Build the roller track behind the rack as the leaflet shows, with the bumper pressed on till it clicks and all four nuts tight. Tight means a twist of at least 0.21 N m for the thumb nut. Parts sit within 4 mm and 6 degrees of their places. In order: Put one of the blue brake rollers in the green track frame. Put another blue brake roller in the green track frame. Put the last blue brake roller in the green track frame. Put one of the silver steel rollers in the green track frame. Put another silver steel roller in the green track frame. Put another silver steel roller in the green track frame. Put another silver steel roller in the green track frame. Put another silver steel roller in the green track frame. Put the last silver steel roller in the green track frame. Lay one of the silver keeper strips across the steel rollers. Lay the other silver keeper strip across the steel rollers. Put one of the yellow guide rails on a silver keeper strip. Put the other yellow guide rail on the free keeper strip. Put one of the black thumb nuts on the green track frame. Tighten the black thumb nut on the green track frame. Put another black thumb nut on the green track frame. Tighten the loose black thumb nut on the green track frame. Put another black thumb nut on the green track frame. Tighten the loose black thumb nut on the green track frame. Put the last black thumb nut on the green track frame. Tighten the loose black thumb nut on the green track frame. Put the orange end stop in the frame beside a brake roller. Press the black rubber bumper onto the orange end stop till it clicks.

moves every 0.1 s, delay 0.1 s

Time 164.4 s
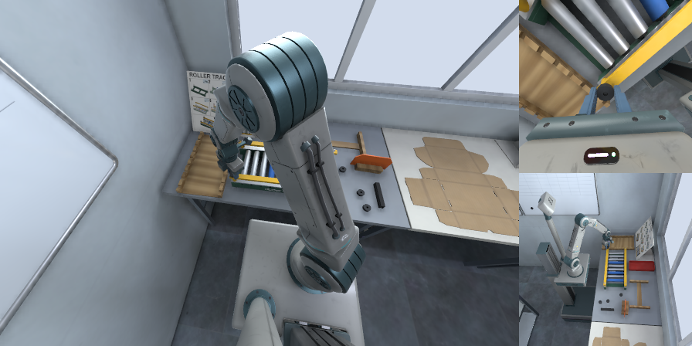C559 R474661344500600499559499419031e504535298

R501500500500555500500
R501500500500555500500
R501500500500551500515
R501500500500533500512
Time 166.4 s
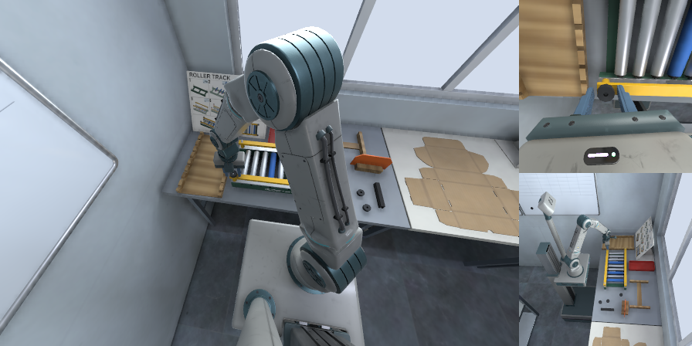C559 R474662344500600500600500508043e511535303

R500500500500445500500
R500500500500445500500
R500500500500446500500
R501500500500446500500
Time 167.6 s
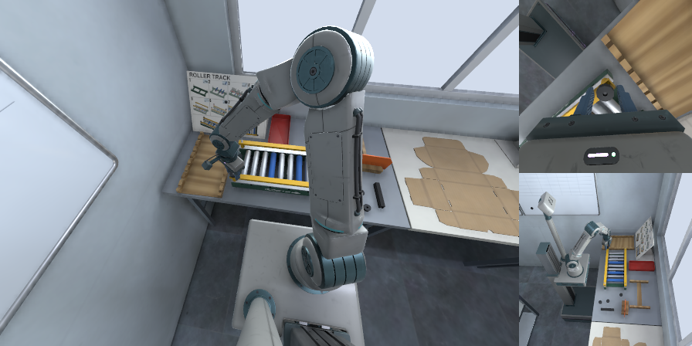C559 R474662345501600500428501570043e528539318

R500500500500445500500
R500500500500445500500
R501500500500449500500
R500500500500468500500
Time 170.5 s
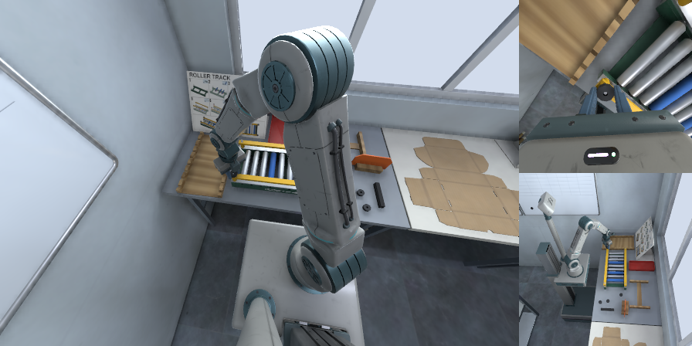C559 R474662344501600500585500553031e515535306

R500500501500555500500
R500500501500555501500
R500500501500555501500
R500500501500555500500
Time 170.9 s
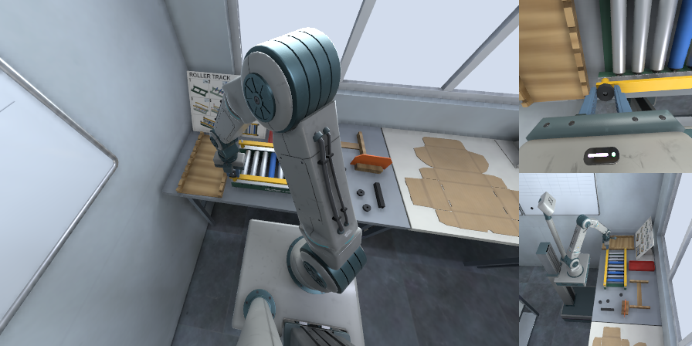C559 R474662344501600499599499487031e509535302

R500500501500555500500
R500500501500555500500
R500500501500555500500
R500500501500555500500
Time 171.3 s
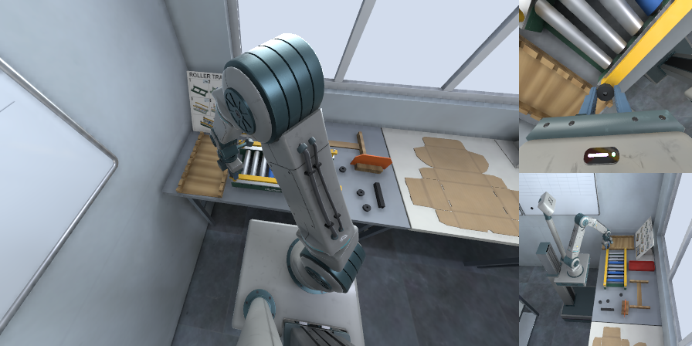C559 R474662344500600499560499420031e504535298

R500500500500555500500
R501500500500555500500
R501500500500552500515
R501500500500533500512
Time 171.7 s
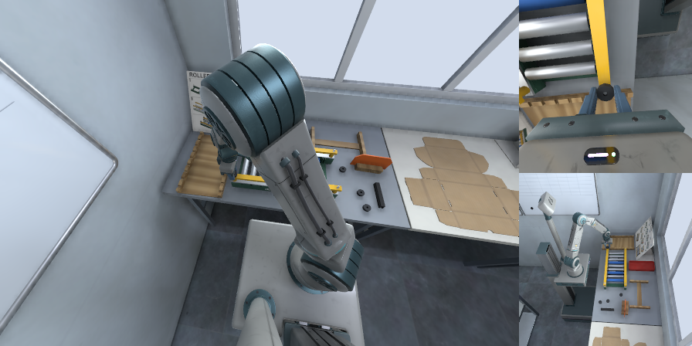C559 R474662344500600499475499403031e498536293

R501500500500513500500
hold
R500500500500496500500
R500500500500477500500
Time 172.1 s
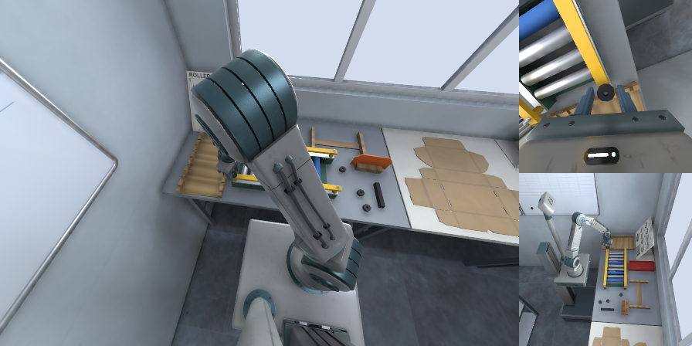C559 R474662344500600499455500411043e496536291

R500500500500457500500
R500500500500447500500
R500500500500445500500
R500499500500445500500
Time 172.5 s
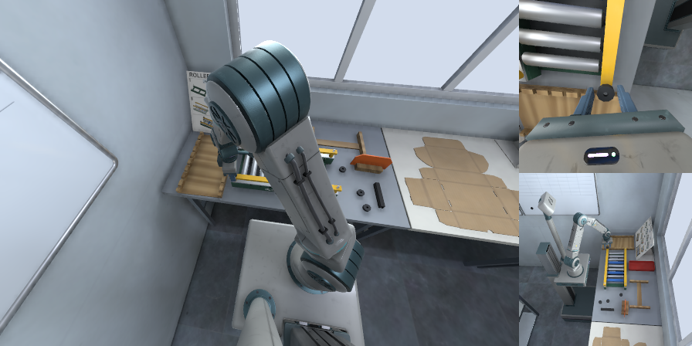C559 R474662344500600499515499401043e500536294

R500499500500445500500
R500500500500445500500
R500500500500445500500
R501500500500445500500
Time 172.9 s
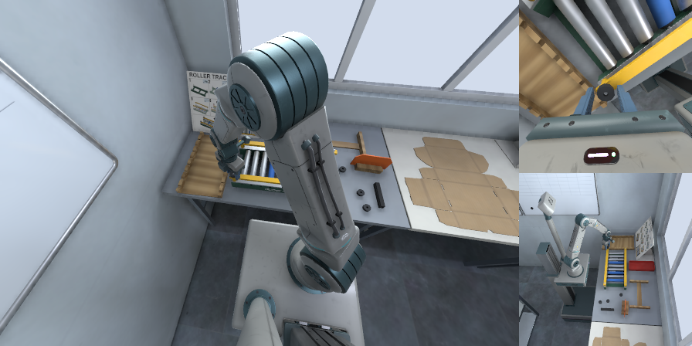C559 R474662344501600499581499442043e505535299

R501500500500445500500
R500500500500445500500
R500500500500445500500
R500500500500445500500
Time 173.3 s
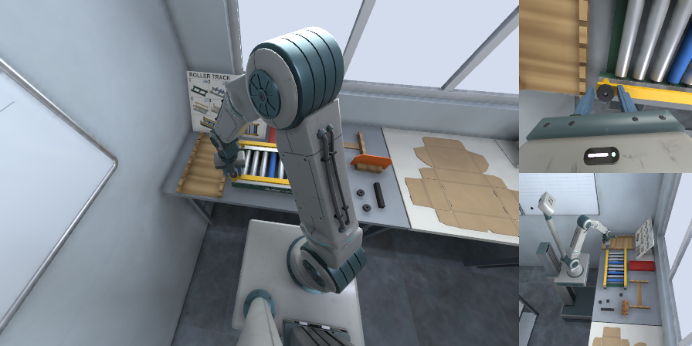C559 R474662345501600499598500518043e511535303

R501500500500445500500
R500500500500445500500
R500500499500446500500
R500500500500446500500
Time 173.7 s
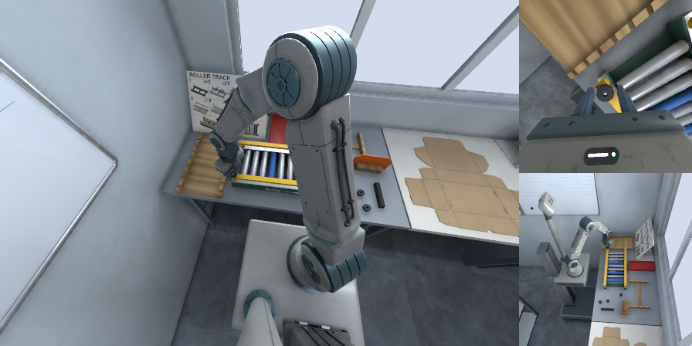C559 R474662345500600499556500583043e516535308

R500500500500445500500
R500500500500445500500
R501500500500445500500
R501500500500445500500
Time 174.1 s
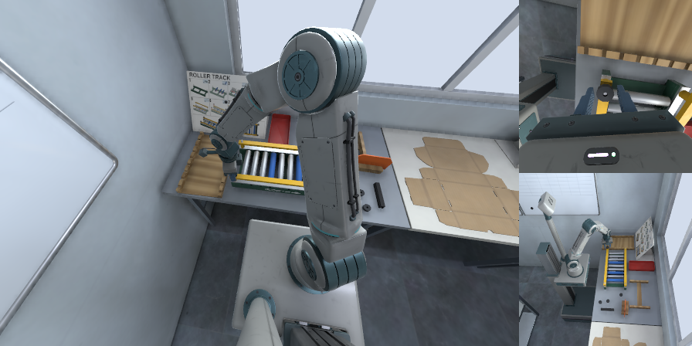C559 R473662344500600499490501600043e522537313

R500500500500445500500
R500500500500445500500
R500500500500445500500
R501500500500445500500
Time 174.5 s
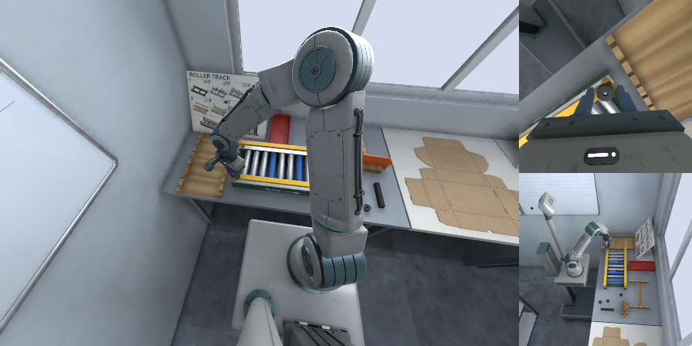C559 R474662345501600499416501554043e528539318

R500500500500445500500
R500500500500445500500
R500500500500449500500e518513516
R500500500500468500500
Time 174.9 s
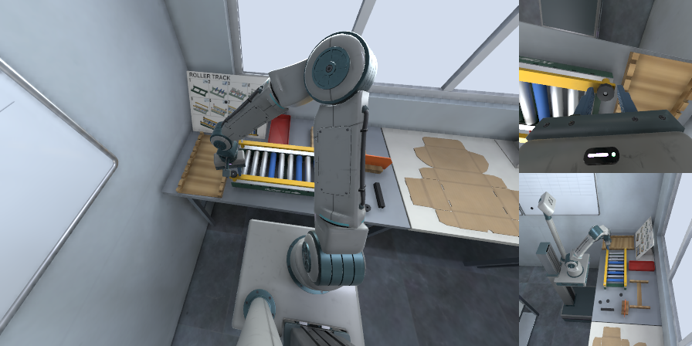C559 R474662345501600499402501478043e535543324

R500500500500488500500
hold
R500500499500500501460
R501500500500500501460
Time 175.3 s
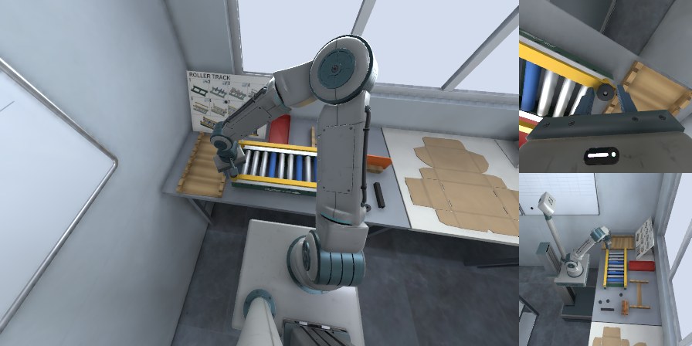C559 R474662345501600500409501459043e538546327

R501500500500500500469
hold
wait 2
R501500500500522500500
R501500500500544500500
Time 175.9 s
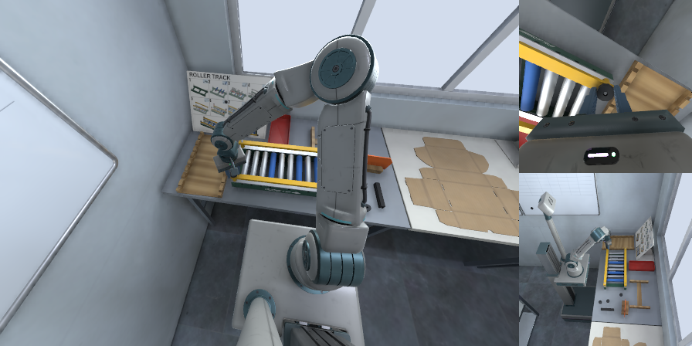C559 R474662344500600500408500461031e538546327

R500500500500554500500
R500500500500554500500
R500500500500554500500
R500500500500554500500
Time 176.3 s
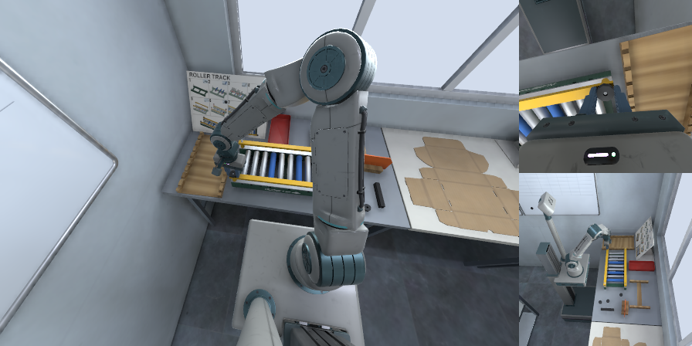C559 R474662345500600500407501536031e532541322

R500500500500554500500
R500500500500554500500
R500500500500554500500
R500500500500554500500
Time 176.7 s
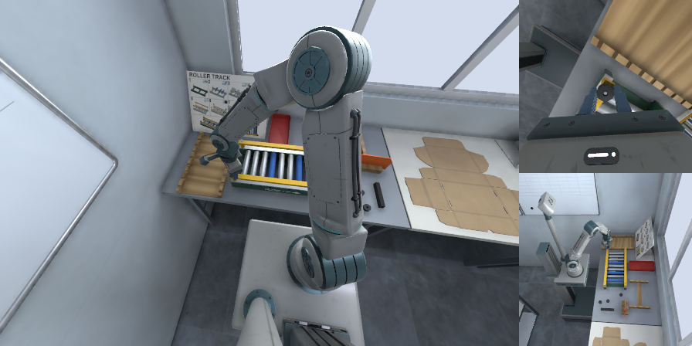C559 R474662344500600500459501591031e526538316

R500500500500554500500
R500500500500554500500
R500500500500554500500
R500500501500554500500
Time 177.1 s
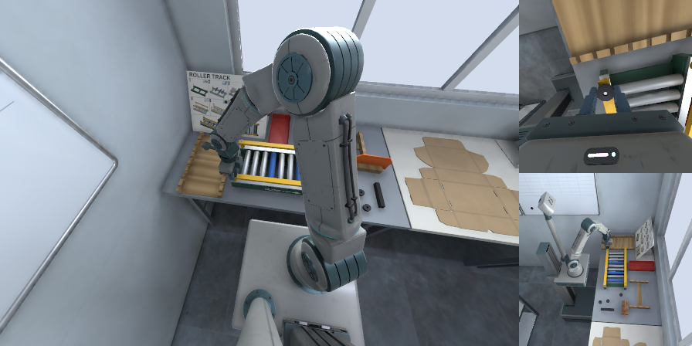C559 R474662344501600500536500593031e520536311

R500500501500554500500
R500500501500550500500
R500500501500532500500
R500500501500513500500
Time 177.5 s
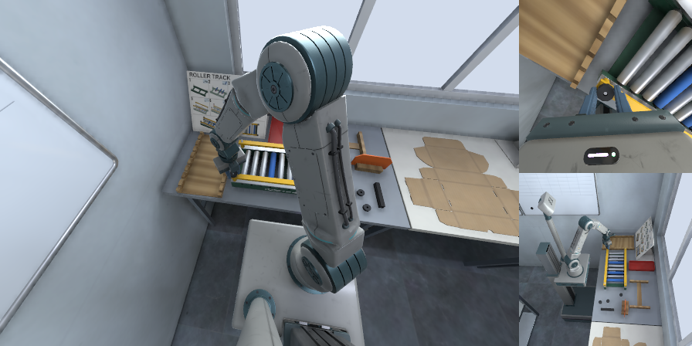C559 R474662344501600499589500546031e514535306

hold
hold
R500500501500507501500
R500500501500515501500
